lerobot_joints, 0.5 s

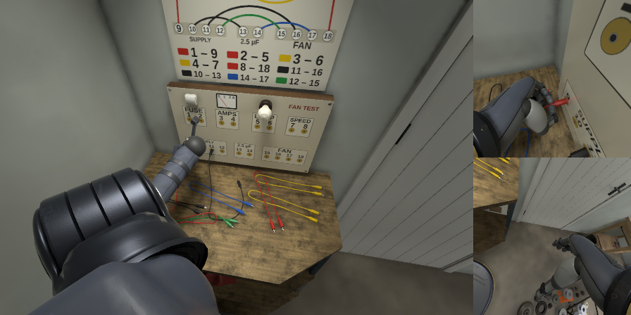R joints -9 4 -6 139 0 -101 1, 358 -194 160, -13 -6 -99, 99 10 -14, 96, tips 15 -12 123, 21 106 124, 4 106 125, -13 107 122, -28 104 102. L joints -8 31 27 89 -7 -78 123, 370 678 90, 50 28 -82, 64 -75 14, 0, tips 17 -38 105, 19 -55 107, 6 -44 72, -10 -40 64, -21 -39 58. Torso joints 815. Base. Head 49 46. Camera 100 60 728, 46 53 -71, 76 -65 0
{"right_j1.pos": -9.4, "right_j2.pos": 3.8, "right_j3.pos": -6.1, "right_j4.pos": 139.1, "right_j5.pos": 0.0, "right_j6.pos": -100.5, "right_j7.pos": 0.6, "right_grip.pos": 100, "right_thumb_x.pos": 15.0, "right_thumb_y.pos": -12.1, "right_thumb_z.pos": 123.1, "right_index_x.pos": 21.1, "right_index_y.pos": 105.7, "right_index_z.pos": 124.2, "right_middle_x.pos": 4.0, "right_middle_y.pos": 106.3, "right_middle_z.pos": 125.3, "right_ring_x.pos": -12.5, "right_ring_y.pos": 106.7, "right_ring_z.pos": 121.6, "right_little_x.pos": -28.1, "right_little_y.pos": 104.4, "right_little_z.pos": 102.2, "left_j1.pos": -7.5, "left_j2.pos": 31.4, "left_j3.pos": 27.0, "left_j4.pos": 89.2, "left_j5.pos": -7.2, "left_j6.pos": -78.4, "left_j7.pos": 122.9, "left_grip.pos": 0, "left_thumb_x.pos": 17.0, "left_thumb_y.pos": -37.8, "left_thumb_z.pos": 105.4, "left_index_x.pos": 18.8, "left_index_y.pos": -55.2, "left_index_z.pos": 106.8, "left_middle_x.pos": 6.5, "left_middle_y.pos": -43.7, "left_middle_z.pos": 71.5, "left_ring_x.pos": -9.9, "left_ring_y.pos": -39.9, "left_ring_z.pos": 63.7, "left_little_x.pos": -21.1, "left_little_y.pos": -39.3, "left_little_z.pos": 57.7, "t1.pos": 815.3, "forward.pos": 0.0, "left.pos": 0.0, "turn_left.pos": 0.0, "pan.pos": 49.3, "tilt.pos": 45.8}

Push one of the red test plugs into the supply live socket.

{"right_j1.pos": -8.5, "right_j2.pos": 3.6, "right_j3.pos": -6.6, "right_j4.pos": 138.2, "right_j5.pos": -0.4, "right_j6.pos": -100.8, "right_j7.pos": 0.7, "right_grip.pos": 100, "right_thumb_x.pos": 14.9, "right_thumb_y.pos": -12.0, "right_thumb_z.pos": 123.1, "right_index_x.pos": 21.1, "right_index_y.pos": 105.6, "right_index_z.pos": 124.3, "right_middle_x.pos": 3.9, "right_middle_y.pos": 106.3, "right_middle_z.pos": 125.3, "right_ring_x.pos": -12.6, "right_ring_y.pos": 106.7, "right_ring_z.pos": 121.6, "right_little_x.pos": -28.2, "right_little_y.pos": 104.3, "right_little_z.pos": 102.2, "left_j1.pos": -3.8, "left_j2.pos": 32.7, "left_j3.pos": 25.4, "left_j4.pos": 84.8, "left_j5.pos": -7.5, "left_j6.pos": -76.8, "left_j7.pos": 122.5, "left_grip.pos": 1, "left_thumb_x.pos": 20.3, "left_thumb_y.pos": -54.6, "left_thumb_z.pos": 94.7, "left_index_x.pos": 22.9, "left_index_y.pos": -37.7, "left_index_z.pos": 96.2, "left_middle_x.pos": 6.6, "left_middle_y.pos": -43.8, "left_middle_z.pos": 64.0, "left_ring_x.pos": -9.6, "left_ring_y.pos": -40.7, "left_ring_z.pos": 57.5, "left_little_x.pos": -21.0, "left_little_y.pos": -40.4, "left_little_z.pos": 52.1, "t1.pos": 815.3, "forward.pos": 0.0, "left.pos": 0.0, "turn_left.pos": 0.0, "pan.pos": 49.1, "tilt.pos": 45.7}
